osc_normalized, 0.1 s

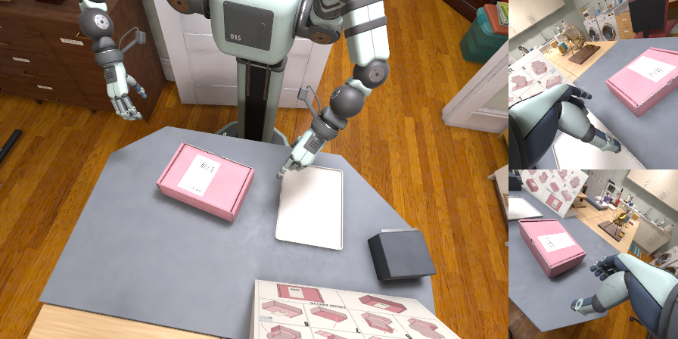R 441 -209 183, -10 32 -94, 97 24 -1, 60, tips 13 3 104, 18 75 105, 3 76 105, -11 76 102. L 478 211 169, -7 -35 -94, -99 16 1, 61, tips 13 11 103, 13 -89 104, 5 -37 62, -8 -34 55. Base. Camera 844 199 765, -46 -9 -88, -28 96 5

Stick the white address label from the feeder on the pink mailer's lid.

[-0.003, -0.001, 0.001, 0.000, 0.000, 0.000, -0.48, 0.000, 0.000, 0.000, 0.000, 0.000, 0.000, 0.000, 0.000, 0.000, 0.000, 0.000, 0.000, -0.004, 0.001, 0.003, 0.000, 0.000, 0.000, -0.50, 0.000, 0.000, 0.000, 0.000, 0.000, 0.000, 0.000, 0.000, 0.000, 0.000, 0.000, 0.000, 0.000, 0.000, 0.000]
